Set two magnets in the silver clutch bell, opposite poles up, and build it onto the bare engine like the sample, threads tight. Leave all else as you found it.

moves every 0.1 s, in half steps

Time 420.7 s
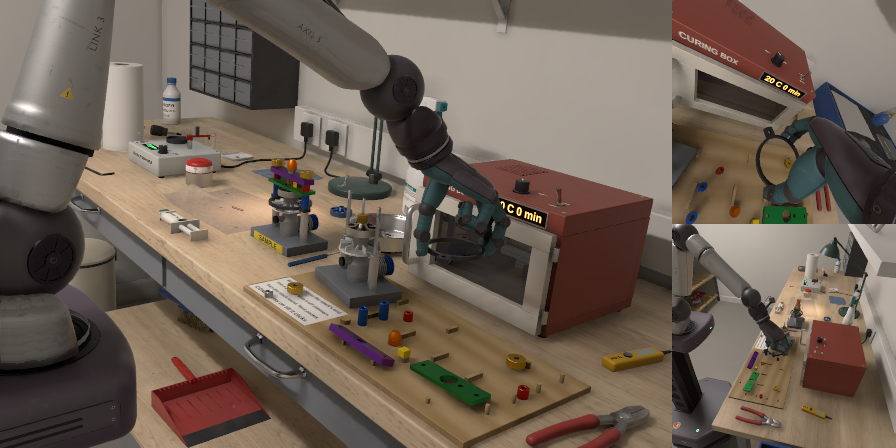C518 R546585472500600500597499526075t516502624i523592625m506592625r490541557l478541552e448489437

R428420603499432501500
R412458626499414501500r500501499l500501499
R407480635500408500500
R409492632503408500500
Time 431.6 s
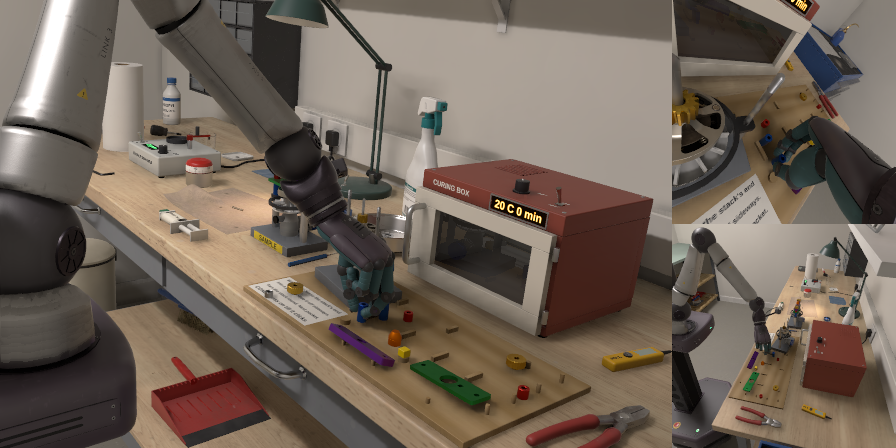C518 R518611480500600500592500460005t516535624i524556626m506555625r490540562l479539556e439496456

R500422497i499496498r500500497l500500498
R500394497r500501498l500501498
R499372501500498500500i499497499
R495358514500490500500
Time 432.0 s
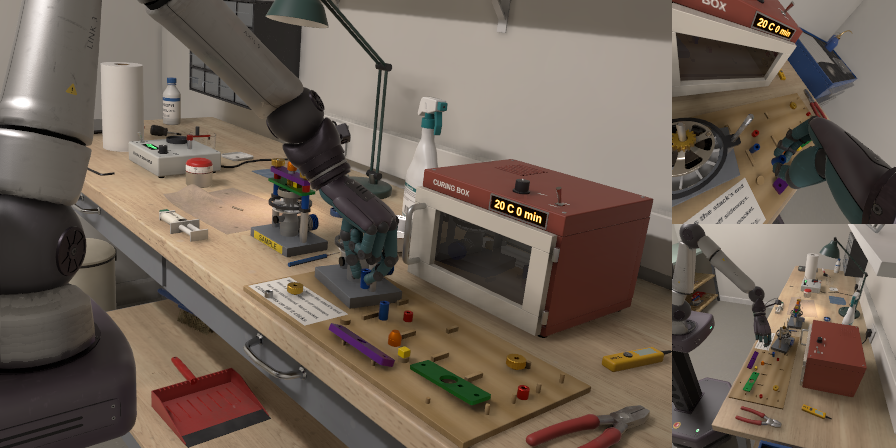C518 R518596480500600500592500461006t515535625i524556625m506555625r491541559l479540553e436490445

R494360533500476500500t500507498i499496499r499501499
R490382557500450500500t500508497l500501499
R487408575499422501500t500509497i499495498m500496498r500501498
R485438592500400500500t500508498r500501498l500501498
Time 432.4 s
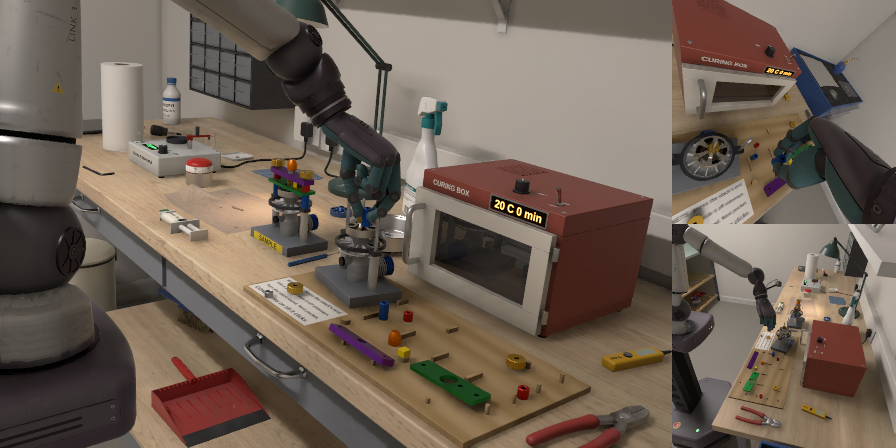C518 R517577488500600500598500482005t516535624i524556626m506555625r490541558l478541553e433486433

R483458602500388500500
R484474605501386499500r500501499
R485482601501390499500
R487488592501398499500
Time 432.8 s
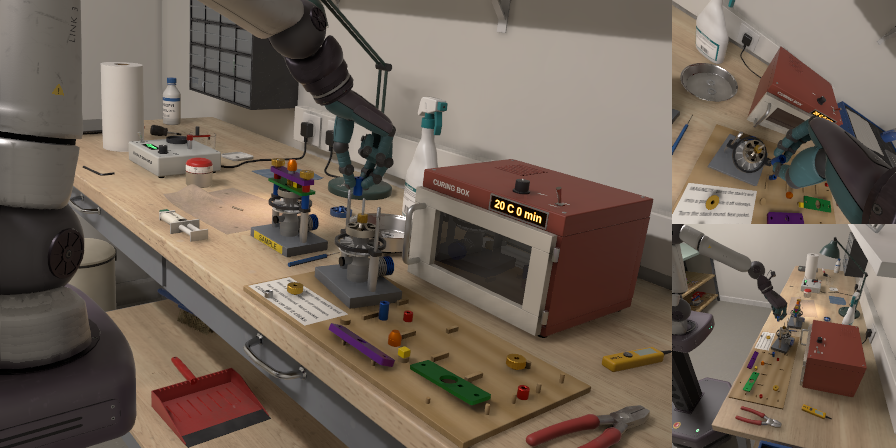C518 R514571504499600499591501542005t515535625i524555625m506555625r490543556l478542551e435485430

R490490581504408498500
R491492565504422498500
R493496551504440498500
R494502541503462500500
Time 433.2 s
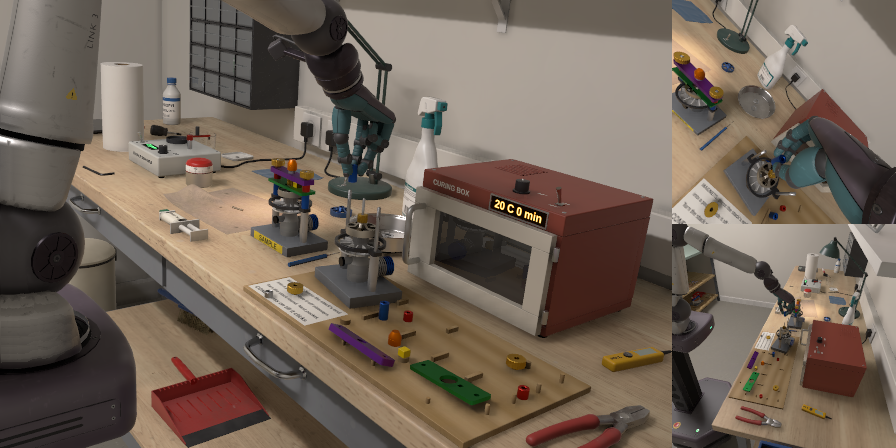C518 R512570516500600499563500577005t515535625i524555625m506555625r490543556l478542551e442487431

R494508533
R495510520
hold
hold
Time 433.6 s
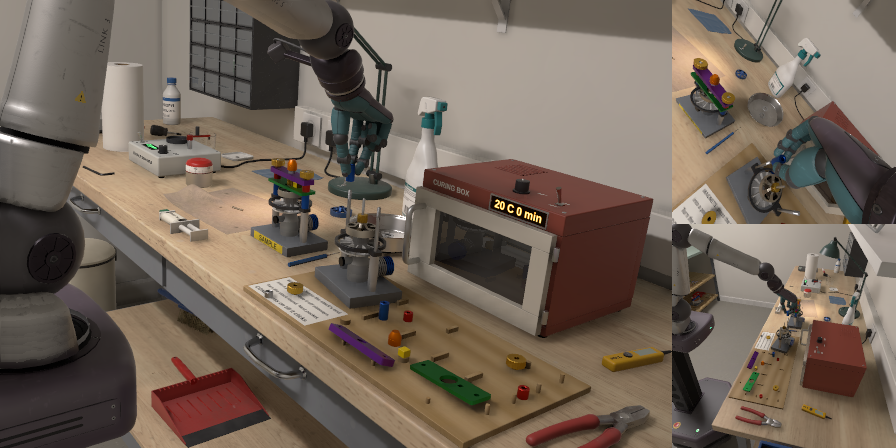C518 R512571521500600500557500582005t515535625i524555625m506555625r490543556l478542551e445487433

hold
hold
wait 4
R501504499500498503500
R501510499502498504500
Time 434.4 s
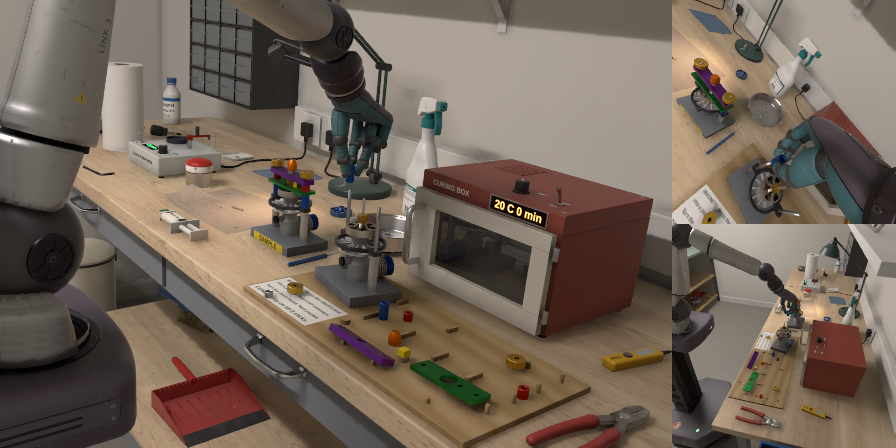C518 R512572521499600500556500583005t515535625i524555625m506555625r490543556l478542551e445488434

R501514499502500504500
R501514499502500504500
hold
R500504497
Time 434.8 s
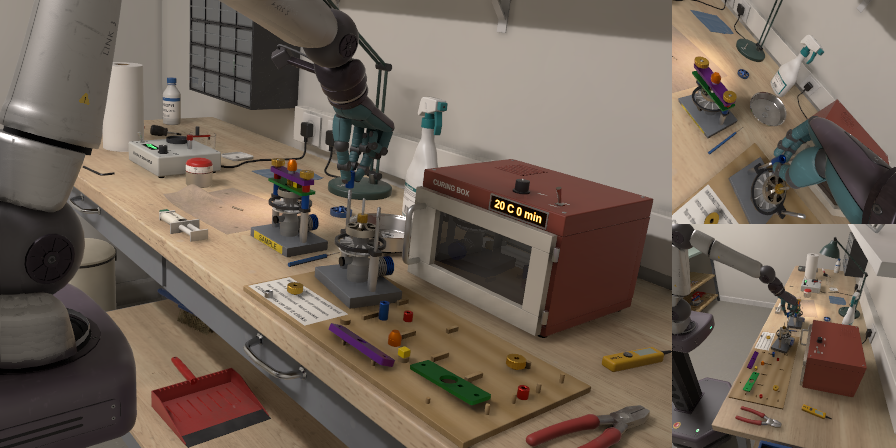C518 R512574521497600501556501583005t515535625i524555625m506555625r490543556l478542551e447488434

hold
hold
R500502497
R500506497
R500510497
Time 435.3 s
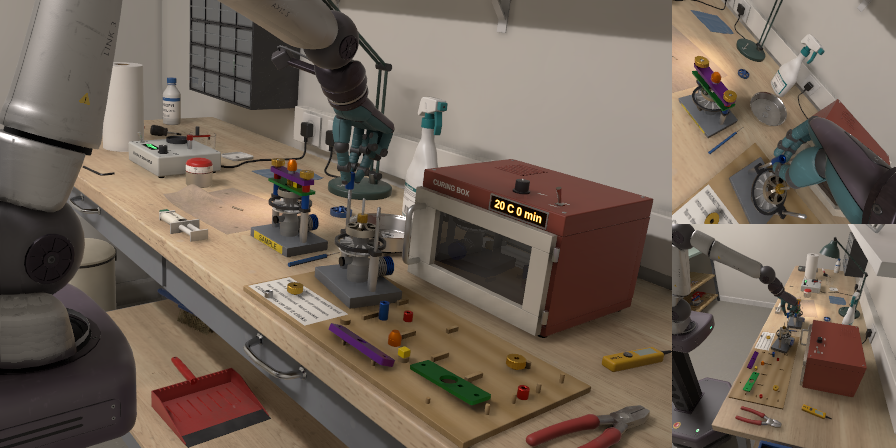C518 R512575521497600501556501583005t515535625i524555625m506555625r490543556l478542551e447488435

R500510497
R500508497
Rt500507498i499496499m500498499
Rt500506498i499497499
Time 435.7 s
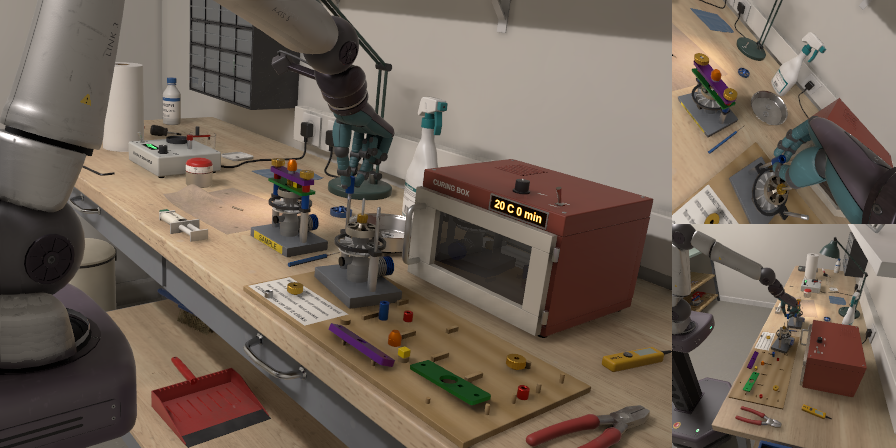C518 R512576521497600501556501583005t515535625i524556625m506555625r490543556l478542551e447488435

Rr500500501l500499501
R500498497
Rl501499501
hold
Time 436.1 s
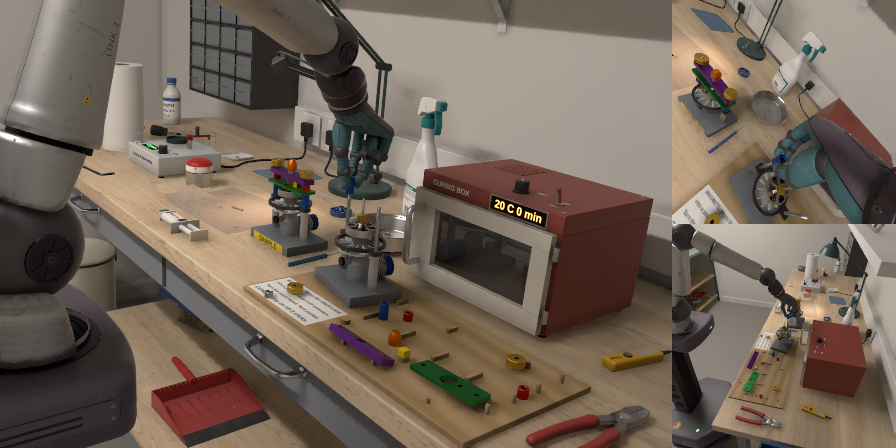C518 R512576521497600501556501583006t516535624i524556626m507555625r490543557l478541552e447488435

hold
R500514497
R500530497
R500546497
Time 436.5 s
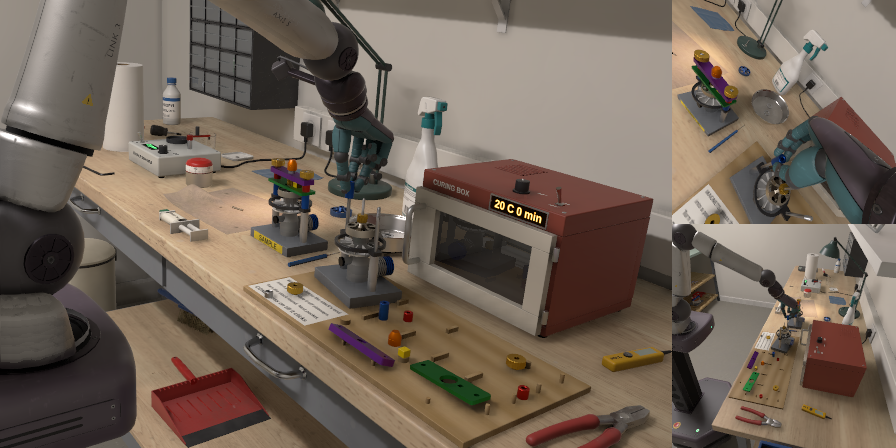C518 R512579521497600501556501583006t516535624i524556626m507555625r490543558l479541552e448489436

R500554497
R498558496
R498556496
R498546496
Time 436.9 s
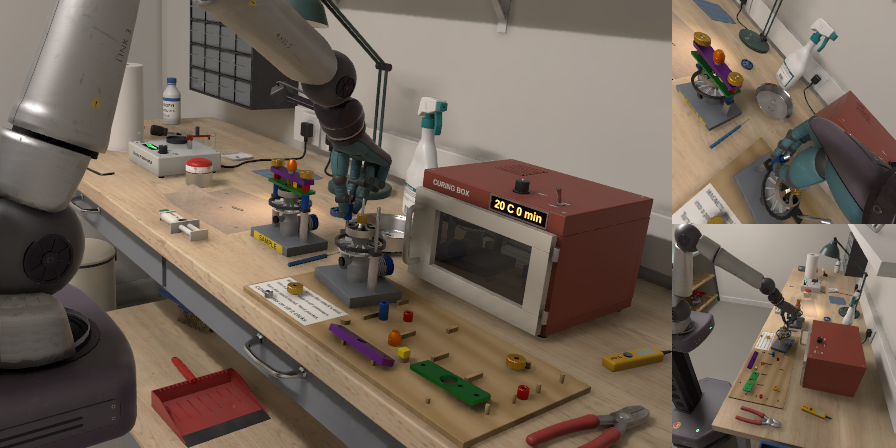C518 R512587521497600501556501583006t516535624i524556626m507555625r490543558l479541552e451490438

R500534497t500504499i500497499m500498499r500500501l500500501
R500520497t500501500i500499500m500499500r500500501l500500501
Rt500499500i500501500m500501500r500500499l500500499
Rt500497500i499503500m500503500r500500499l500500499
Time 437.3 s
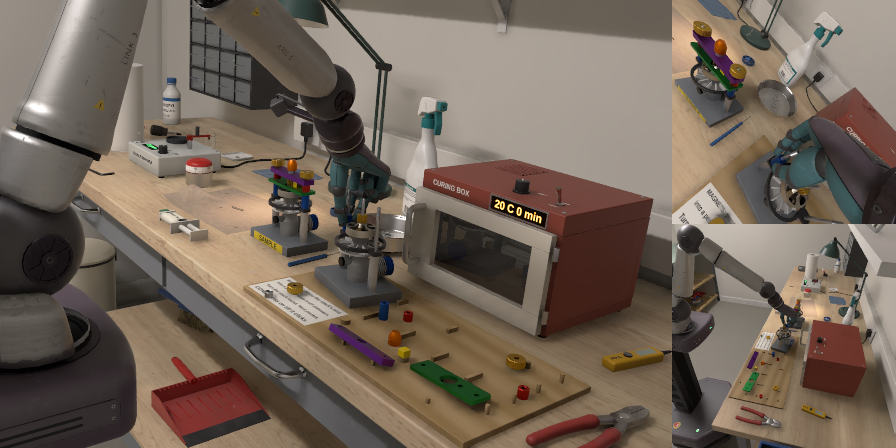C518 R512592521497600501556501583008t516533625i524557626m507556625r490542558l479541552e453491439

Rt500495500i500505500m500505500
Rt500495500i500508500m500508500r500498503l501498502
Rt500498500i500505500m500506500r500497504l501499505
Rm500503500r500499506l500499505
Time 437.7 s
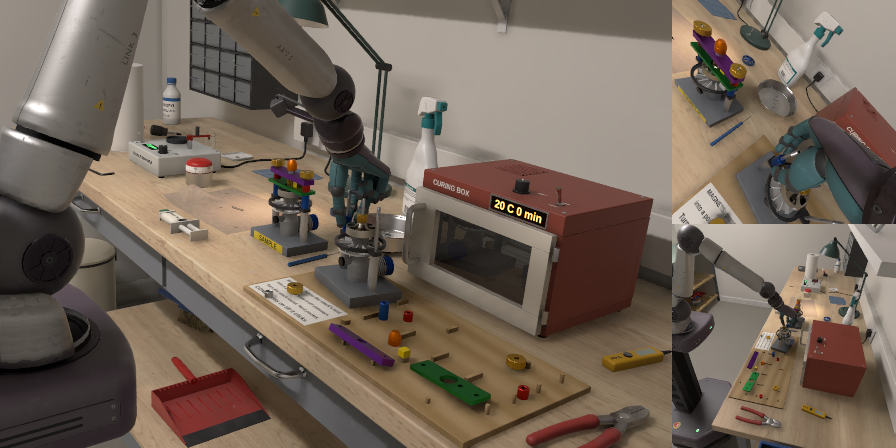C518 R512592521497600501556501583020t515529625i524564626m507564625r491540561l479539556e453491440

R500494497
R500478497r499501503l500500502
R500452497r500500502l500500502
R500416492r500500502
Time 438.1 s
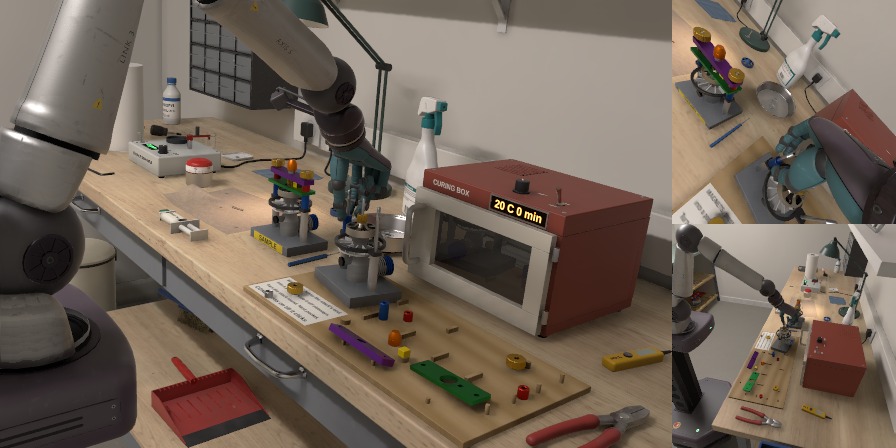C518 R512588521497600501556501583020t516529625i523564626m507564625r490540565l478539559e452491439

R506390479t499499500i500501500m500501500
R523402434
R542430388499500499500
R558464351500498497500
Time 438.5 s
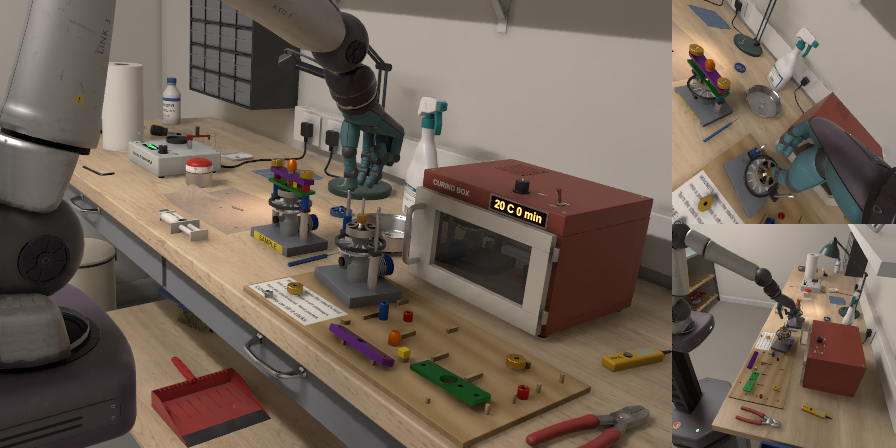C518 R516574510498600501556501583021t515529625i523565626m507565625r490541566l478539559e447487431

R561486335500498497500
R560512340500498497500
R552538357498498496500
R538578398
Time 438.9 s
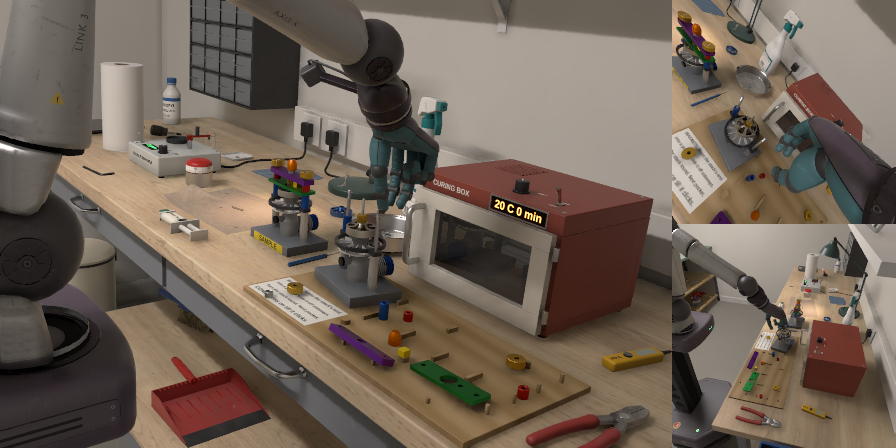C518 R526576486500600501555500583022t515529625i523565626m507565625r490541566l478539559e445486422

R521612440
R508630474
R501630490e575526516
R498606493500500500500e568524512
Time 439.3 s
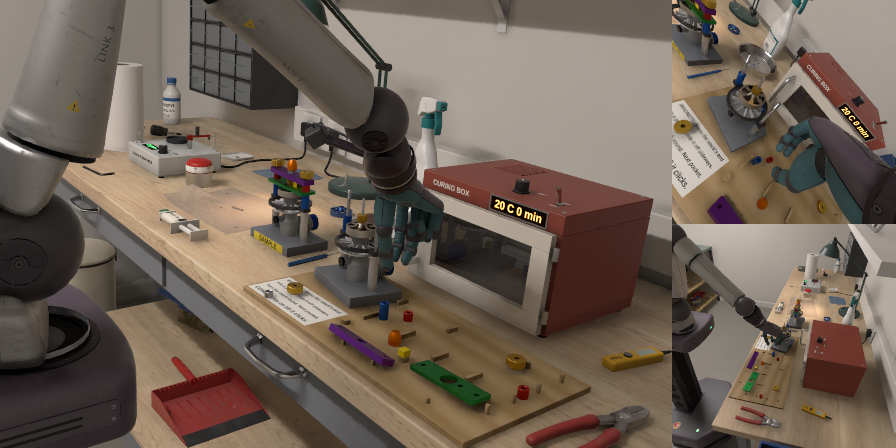C518 R528594482500600500555500584022t515529625i523565626m507565625r490541566l478539559e455488423

R498578496
R497546497
hold
hold
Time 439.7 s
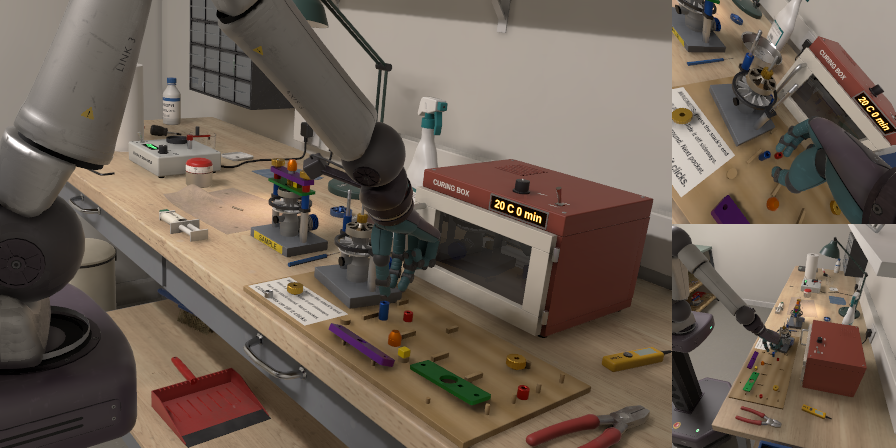C518 R528604482500600500555500584022t515529625i523565626m507565625r490541566l478539559e461491424

hold
hold
R500498497
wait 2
R493510507
R489524517
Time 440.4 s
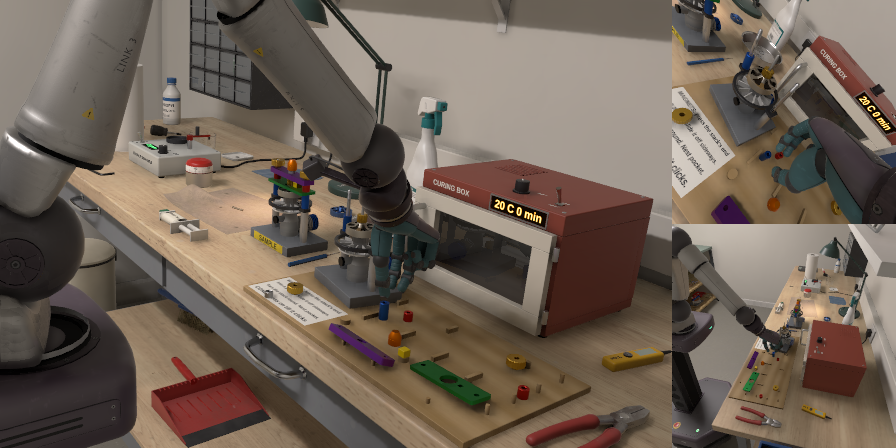C518 R527605482500600500555500584022t515529625i523565626m507565625r490541566l478539559e462491424

R486534520
R489538517
R493536507
R497532503
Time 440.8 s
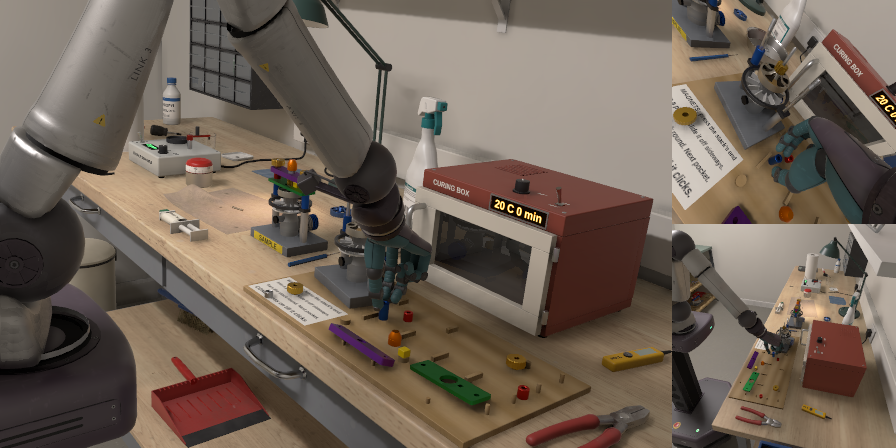C518 R526611485500600500555500584022t515529625i523565626m507565625r490541566l478539559e466493424

hold
R499510499
hold
hold
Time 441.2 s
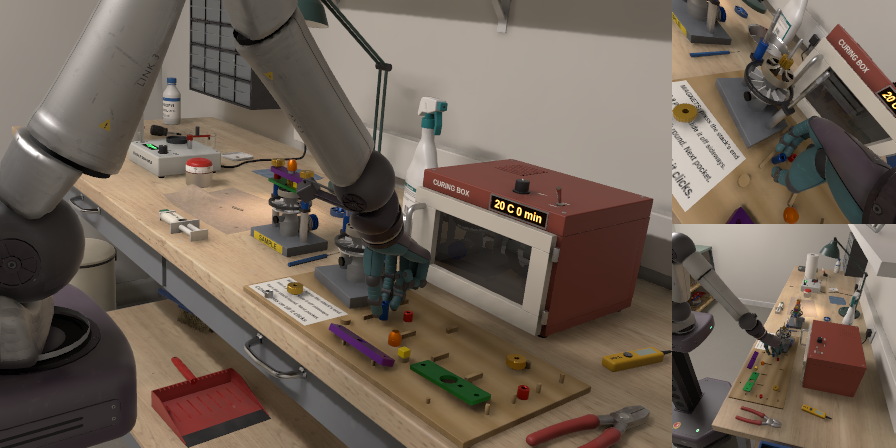C518 R526613485500600500555500584022t515529625i523565626m507565625r490541566l478539559e469494423

hold
Rt500506500i500494500m500495500
hold
Rt500506500i500494500m500495500
Rt500505500i500494500m500495500
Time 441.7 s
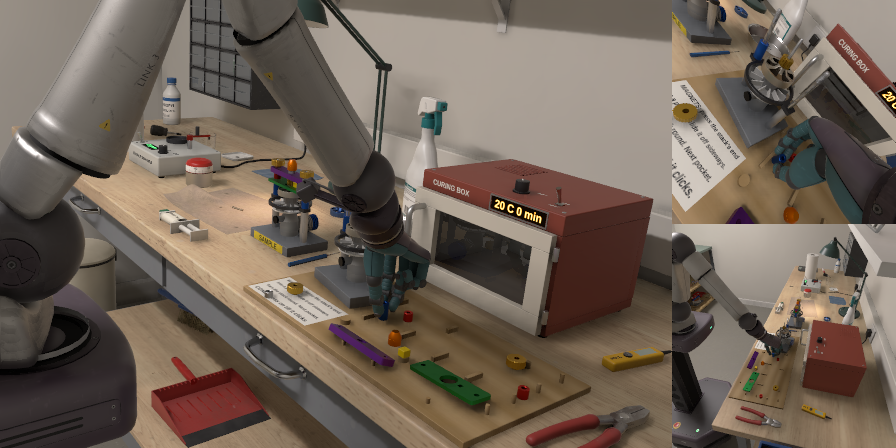C518 R526613485500600500555500584011t515534625i524559626m507560625r490541566l478539559e469494423

Rt500505500i500494500m500495500
Rt500501500i500498500m500494500
Rt501505498i499497498m499499499
Rt501510497i499495498m499498498r500500497l501500498
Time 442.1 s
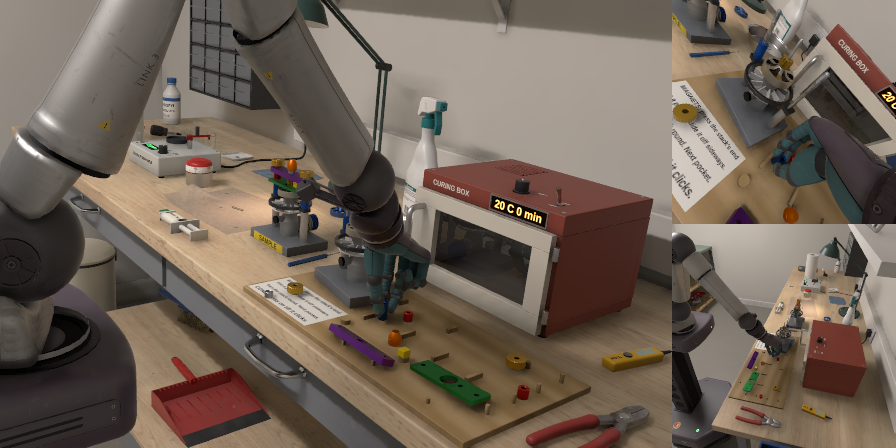C518 R526613485500600500555500584007t515535625i524556626m507557626r490541566l478539559e469494423

R499498499t501508497i499496498m500499498
R499484499r500500497l501500497
R499468499t501506498r500500497
R499450499m500497499l500500498
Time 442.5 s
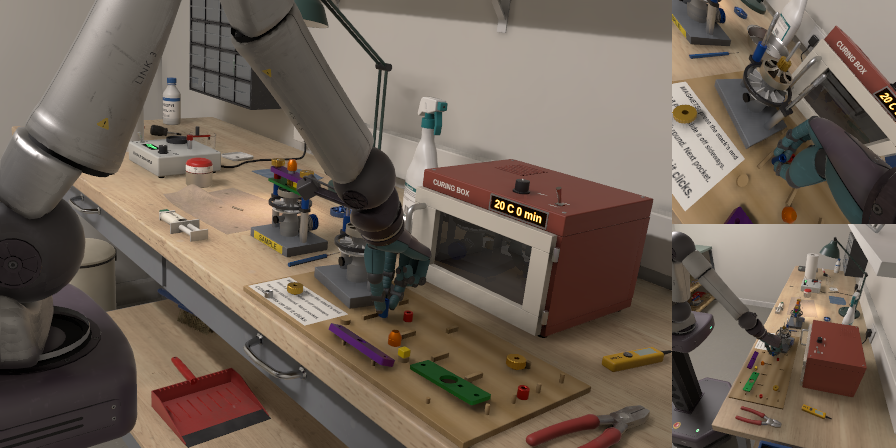C518 R526611485500600500555500584006t515537624i524557626m507558625r490541562l479539556e467493424

R499434499r500500497l500501498
R499410499l500501498
R499390501500502500500t501507498r500501498l500501498
R495378511500510500500
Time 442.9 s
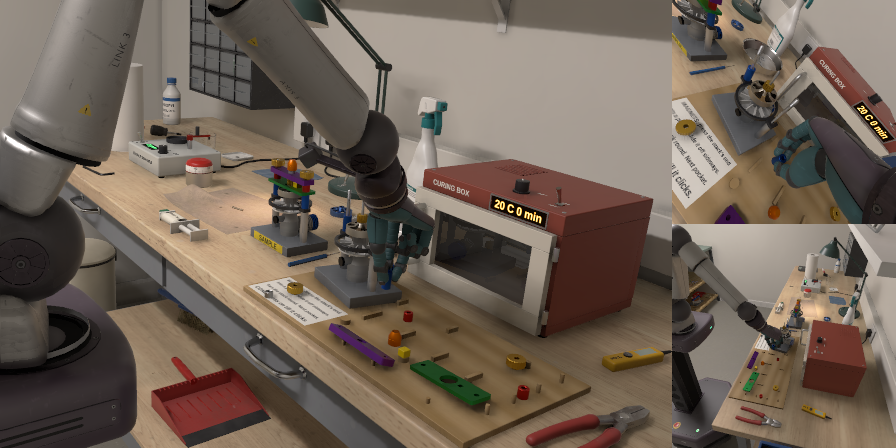C518 R526598485500600500555500583005t515537624i524556626m507557625r490541559l479540554e457489425

R491376524500520500500r499501499l500501499
R486384539499532501500
R485394549499542501500
R483414553500548500500
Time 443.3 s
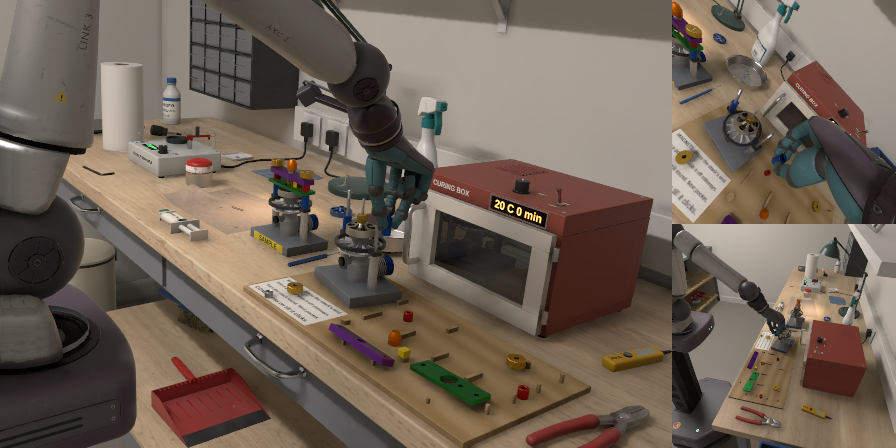C518 R524580490500600500566501575005t515537624i524556626m507557625r490542558l478541553e444486425

R485432551501548499500
R487456543501536499500
R491478530501524499500
hold
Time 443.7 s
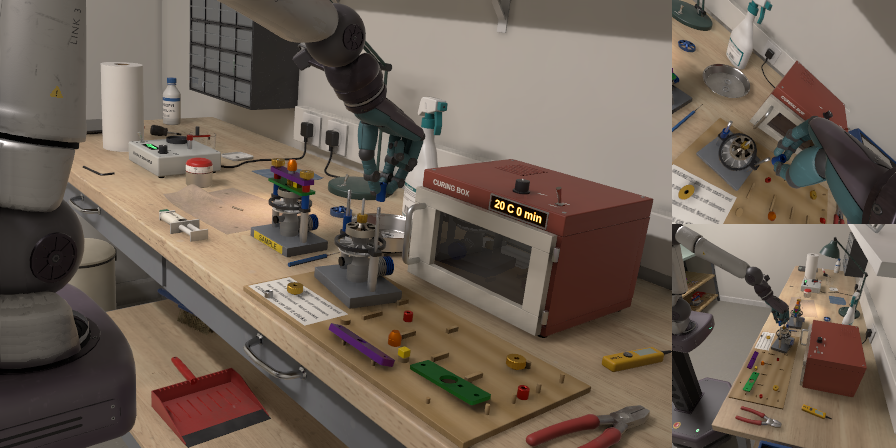C518 R522572498500600500580500559005t515537624i524556626m507557625r490542558l478541553e439485428

R497496506
R499498501
hold
hold
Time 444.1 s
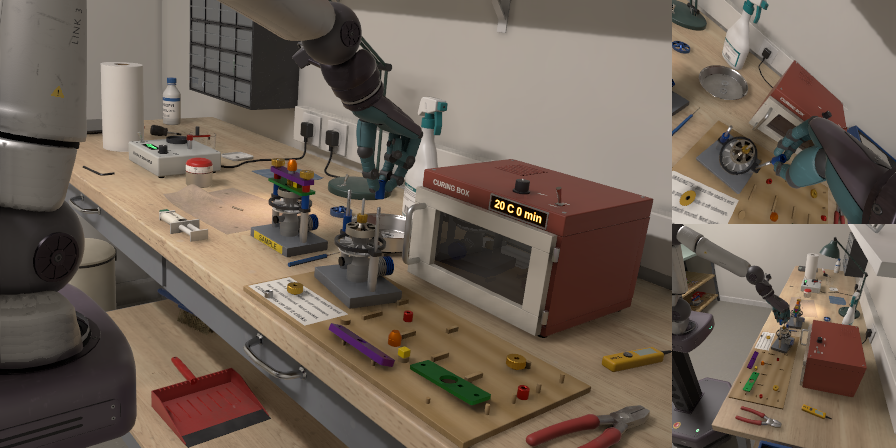C518 R522571499500600500582500557005t515537624i524556626m507557625r490542558l478541553e438485428

hold
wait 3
R499508499497500500500
R499518499494500500500
hold
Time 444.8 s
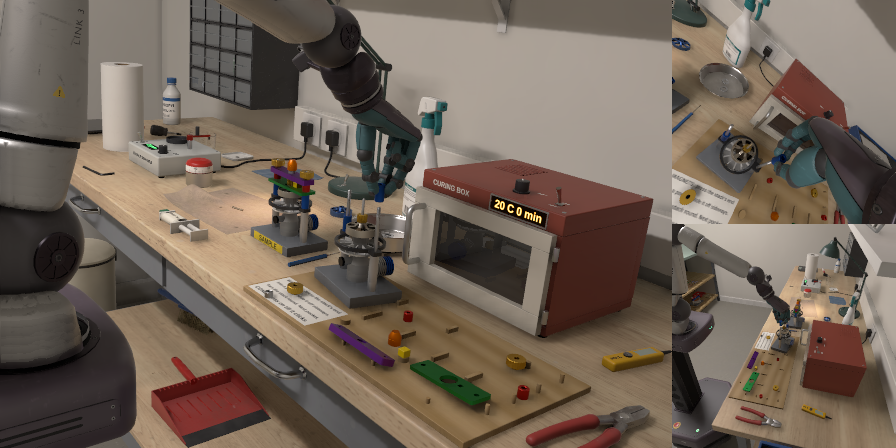C518 R522573499500600499582501558005t515537624i524556626m507557625r490542558l478541553e439486429

R499510499
hold
hold
hold
R500502497
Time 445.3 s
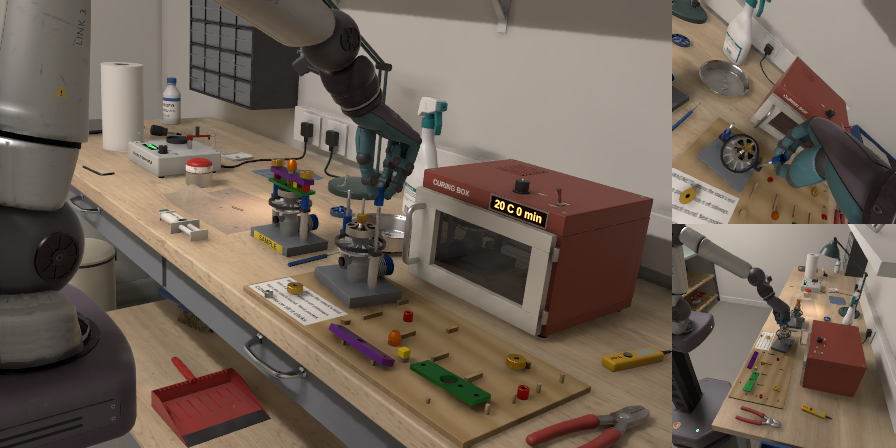C518 R522574499500600497582501557005t515537624i524556626m507557625r490542558l478541553e439486430

R501506499
R501510499
R501510499
R500508497
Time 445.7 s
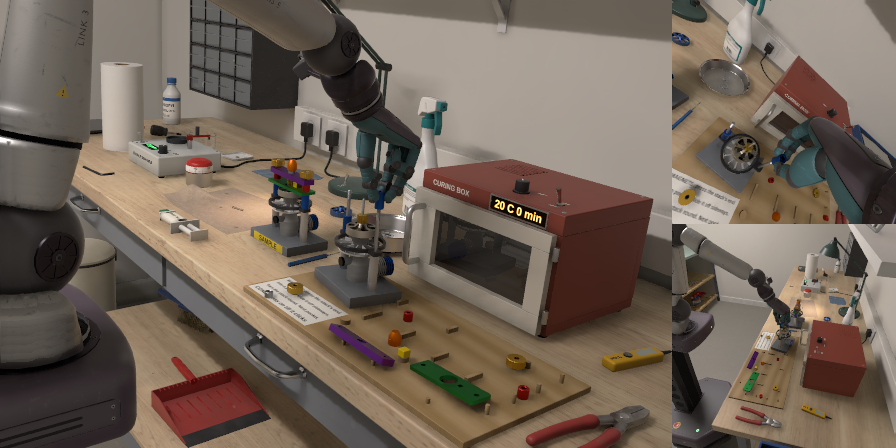C518 R522576499500600498582501557005t515537624i524556626m507557625r490542558l478541553e440486431

hold
hold
hold
hold
R498514496
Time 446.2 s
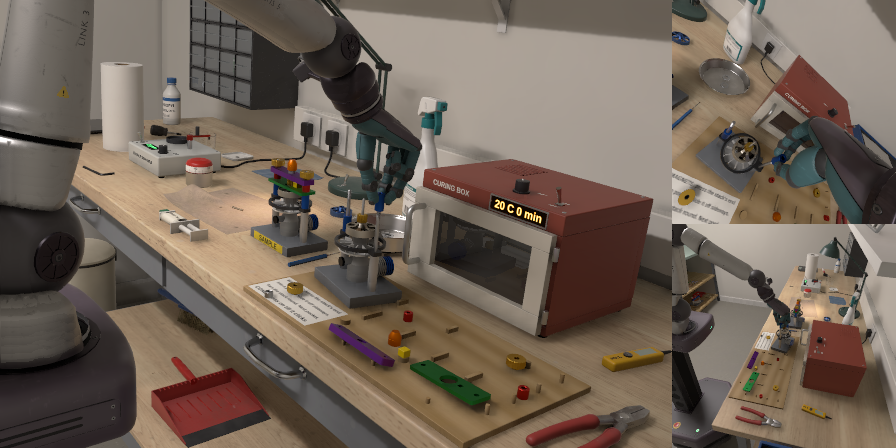C518 R522576499500600498582501557005t515537624i524556626m507557625r490542558l478541553e440486431

R498530496
R499546499
R499554499
R500558497
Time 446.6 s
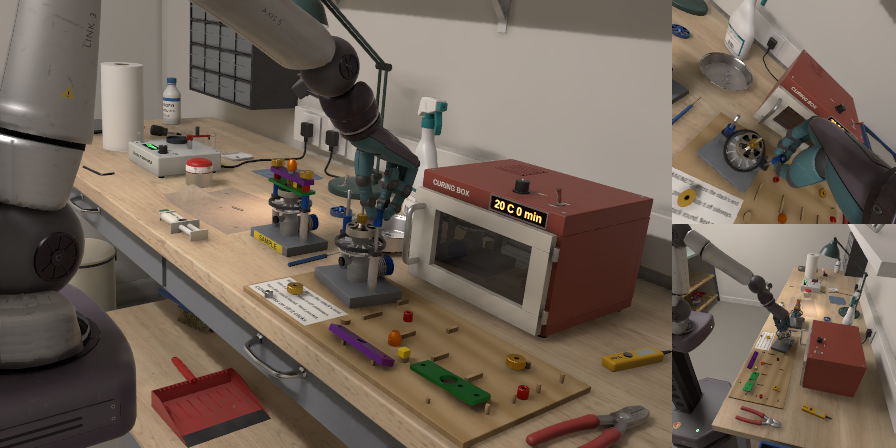C518 R522583499500600497582501557005t515537624i524556625m507557625r490542558l478541553e441487433

R498558496
R498548496
R499534499t502505499r500501499
R499520499t501502500i500499500m500499500r500500499
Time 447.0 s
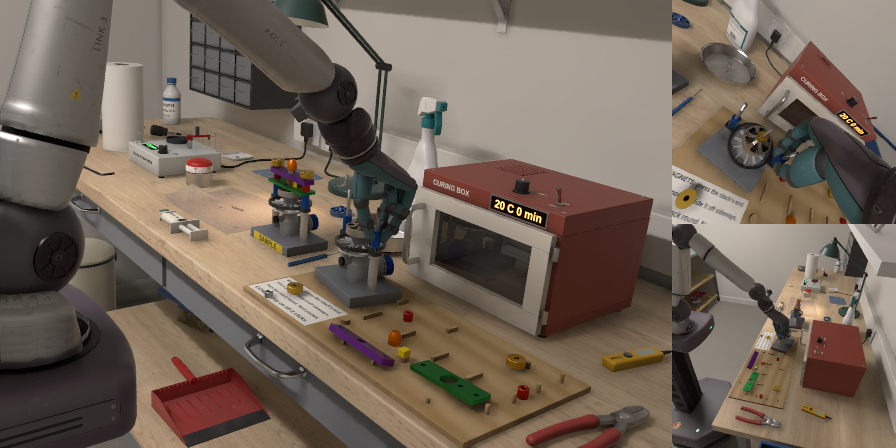C518 R522591499500600497582501557006t515536624i524556626m507557625r490542558l478541553e444488437

Rt500499500i500501500m500501500r500499500
Rt500497500i500503500m500504500r500500501
Rt500495500i500505500m500505500
Rt500494500i500507500m500506500r500500503l500498502
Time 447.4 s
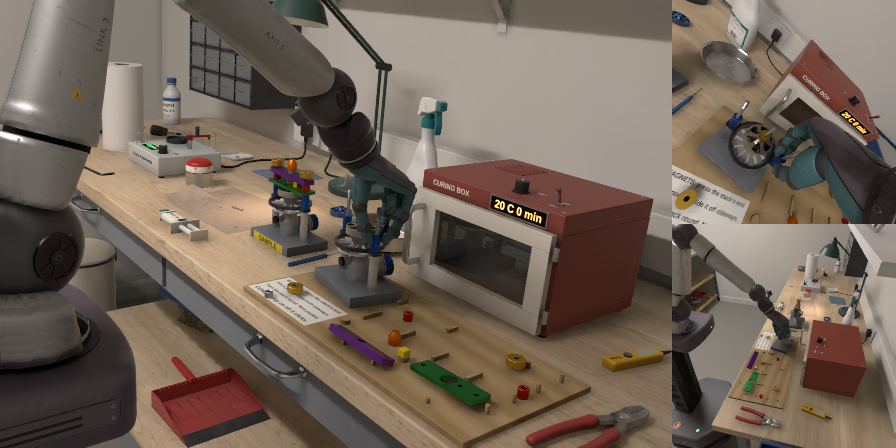C518 R522592499500600498582501557014t515532625i524561626m507562625r490542559l478541553e445488437

Rt500497500i500504500m500503500r500500503l500499504
Rr500500504
R500494497l500500503
R500478497r500500502
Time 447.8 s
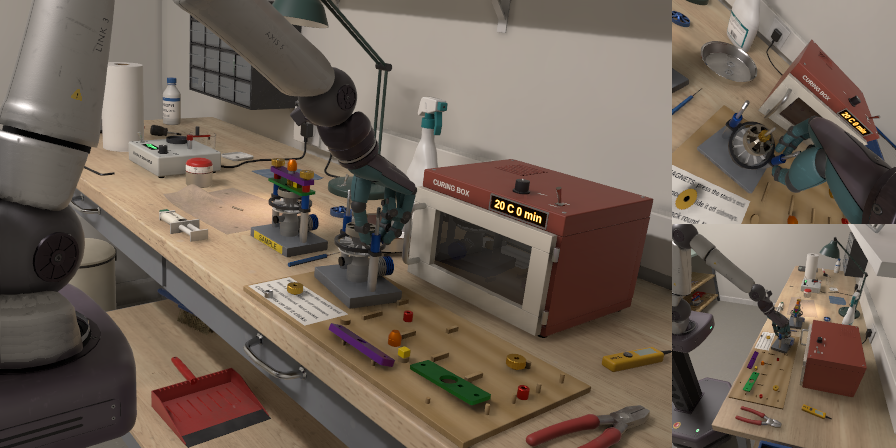C518 R522592499500600497582501557019t515530625i524564626m507564625r490542563l478540557e445488437

R500454494r500500502l500500502
R502420489l501500501
R508394471t500495500i500505500m500505500r500499501l501500501
R525400430t500489500i500511500m500511500r500499501
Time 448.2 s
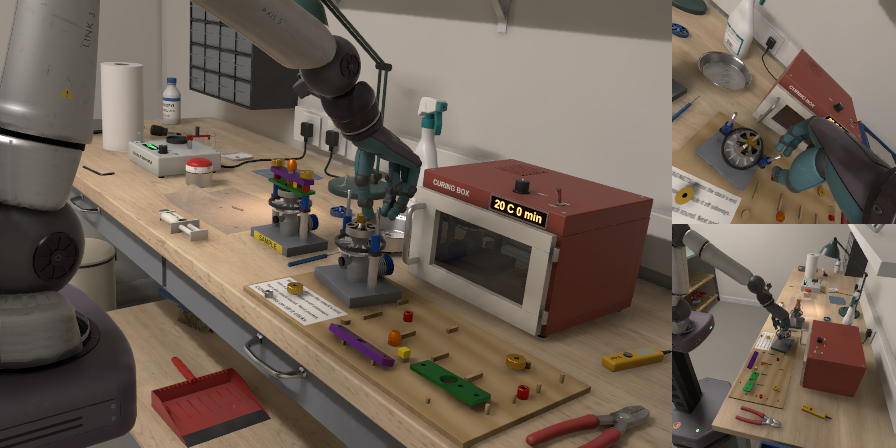C518 R523579497500600498582501557025t515527625i524567626m507567625r490541565l479540559e441487432

R539422386501502501500l500499501
R552454351r500499501
R557476334503504500500
R558490327
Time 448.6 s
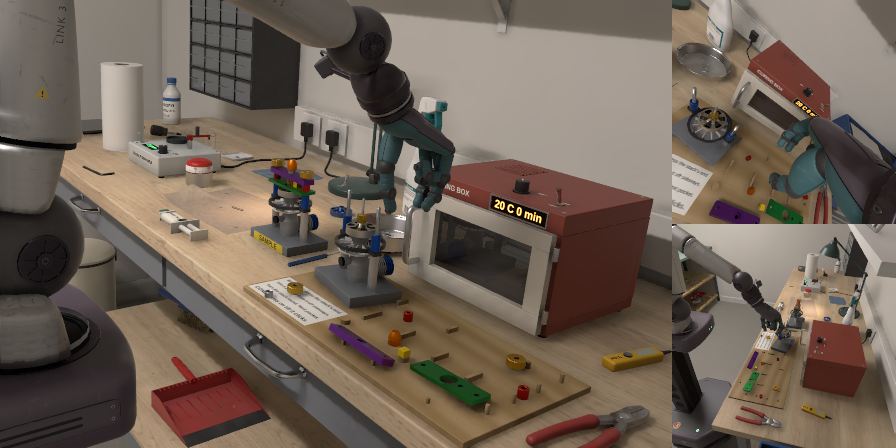C518 R531572475500600499583501556041t515519625i524575626m507575625r490540566l478539560e438485422

R560496325
R561500324501502499500l501500500
R560504325501502499500
R556526336
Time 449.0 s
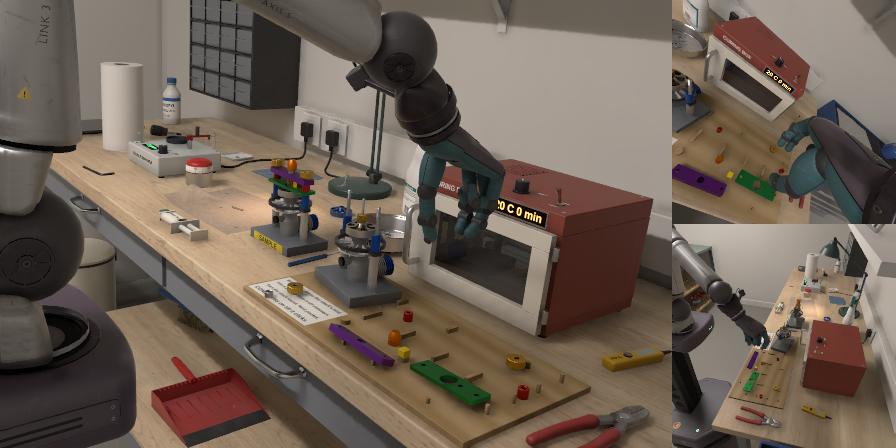C518 R541572448500600500583500555041t515519625i524575626m507575625r490540566l479539560e439484419

R551556353500502500500
R536596391500502500500
R523628431e589524507
R510640466
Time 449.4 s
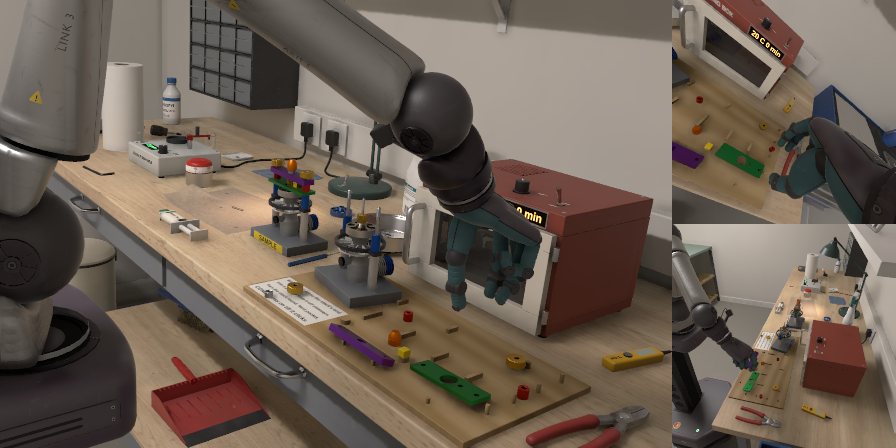C518 R547587431500600500584500554041t515519625i524575626m507575625r490540566l479539560e451487419

R504636484
R498610493
R496580496
R496546499
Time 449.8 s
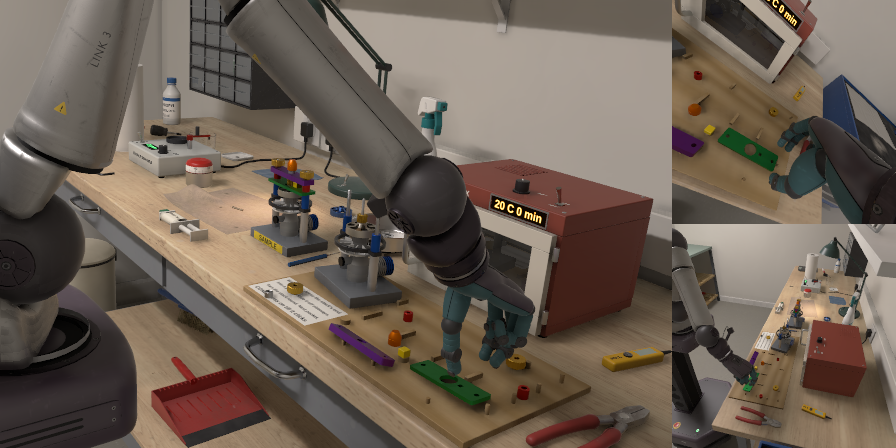C518 R547605430500600500584500554041t515519625i524575626m507575625r490540566l479539560e463491419

hold
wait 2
R499500499
hold
hold
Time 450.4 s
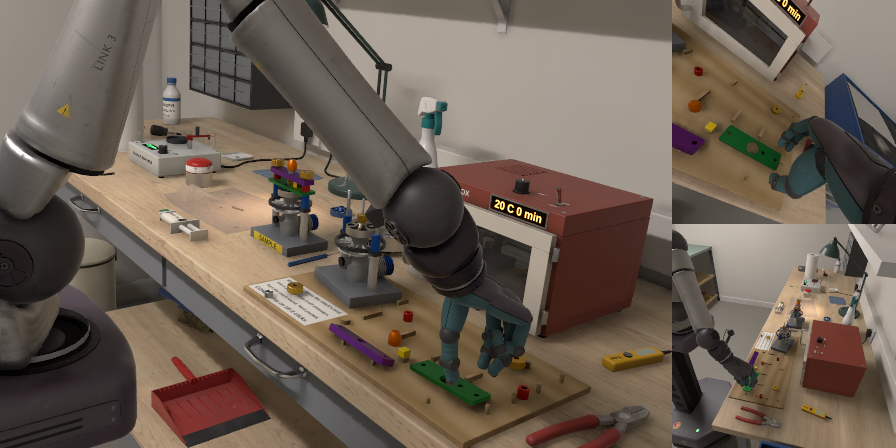C518 R547606430500600500584500554041t515519625i524575626m507575625r490540566l479539560e465492418

hold
hold
R497498500
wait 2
R500512506494500497500
R502526513487500493500
R503536514486500492500
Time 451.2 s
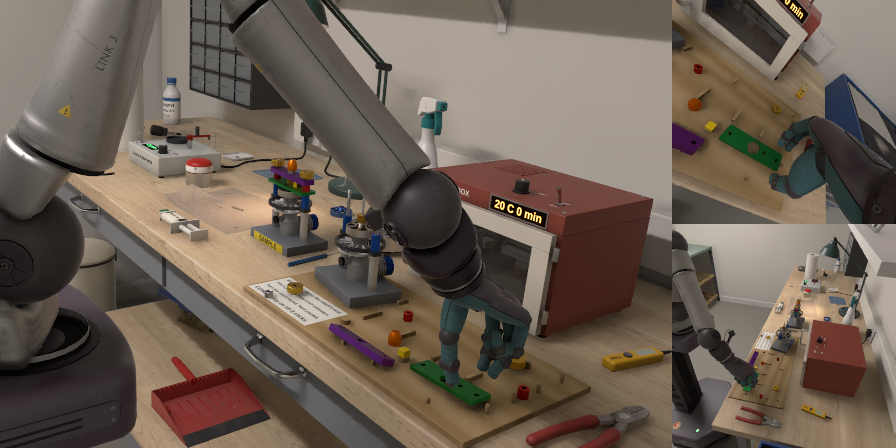C518 R547608431501600497584501554041t515519625i524575626m507575625r490540566l479539560e465492418

R503536511
R502534504493500496500
R500530500
R500520497
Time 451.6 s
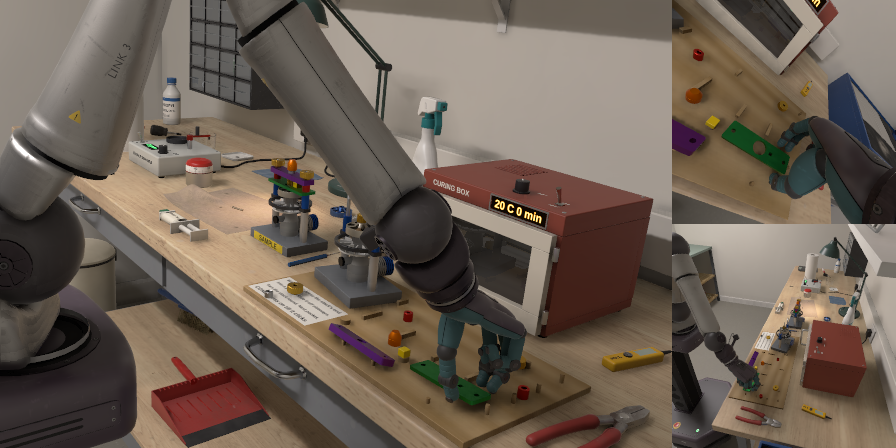C518 R548614432504600492584501554041t515519625i524575626m507575625r490540566l479539560e469494418

hold
hold
Rt500506500i500494500m500495500
hold
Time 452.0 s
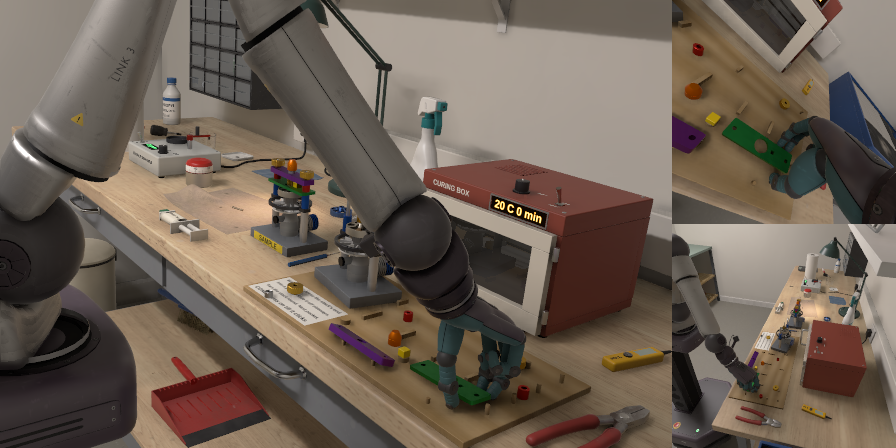C518 R548615432504600492584501554038t515520625i524573626m507574625r490540566l479539560e470494417

Rt500505500i500494500m500495500
Rt500505500i500494500m500495500
Rt500500499i500498500m500495500
Rt500502499i499497499m500499499
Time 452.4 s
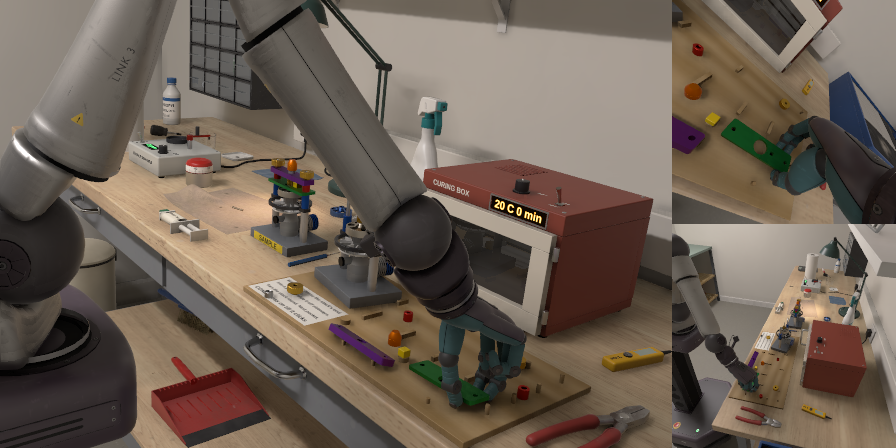C518 R548615432504600492584501554030t515524625i524568626m507568626r490540566l479539560e470494417

Rt501509498i499495498m499498498r500500499l500500499
Rt502516497i499493498m499495498r500500497l500500497
R497496500t502520495i499491498m499493498l501500497
R497484500t502518495r500500497
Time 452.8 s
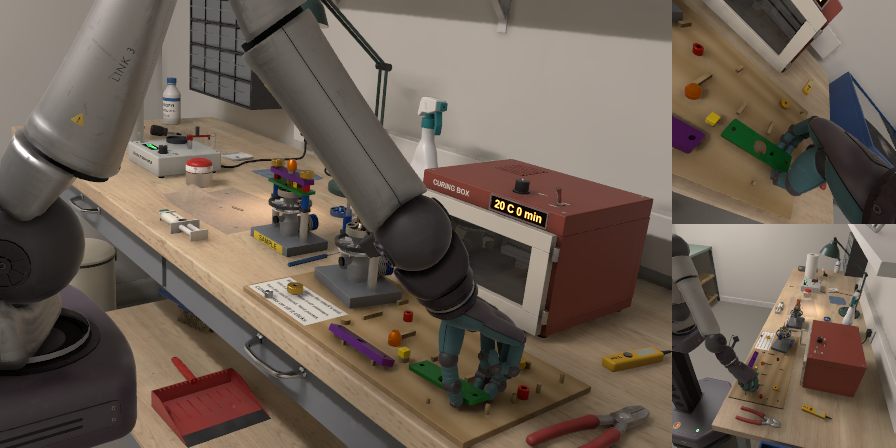C518 R548615432504600492584501554027t515526624i524568625m506568625r490540564l479539557e470494417

R499468499i499490498m500492498r500500497l501501497
R499452499
R499440499t501516496m500492497r500500497l500500498
R499420499r500501497l500500498
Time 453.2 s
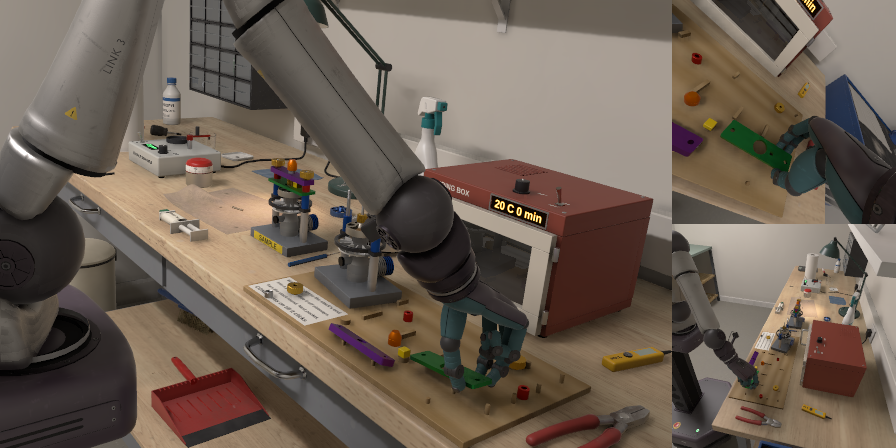C518 R548609432504600492584501554027t515526624i524568626m506568625r490540560l479540554e465492419

R499398499
R497370503
R493352510501502501500t501517495m500493498r500501498l500501499
R486356539501504501500
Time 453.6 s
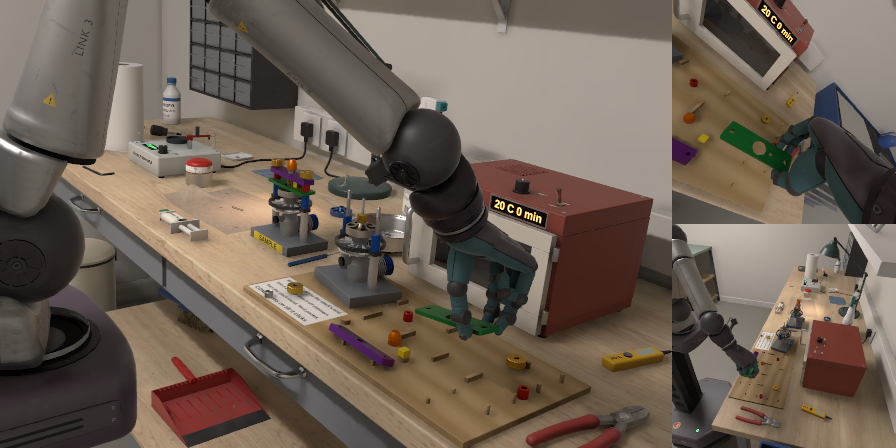C518 R548591433504600492584501554027t515525624i524567626m506567625r490541558l479540553e453488422

R474374574503506503500
R463414613503508503500r499501499l500501499
R456450640506508503500
R451480654506508503500
